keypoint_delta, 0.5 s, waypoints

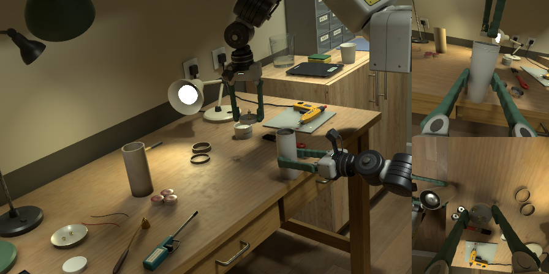R 53 522 1361, -1 100 0, -93 -1 37, 57. L 152 629 1264, -75 8 65, 66 1 76, 52. Camera 691, -6 39 92, 99 14 0

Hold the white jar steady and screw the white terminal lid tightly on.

R555488461496498543508500454 L499499500496501493508503508
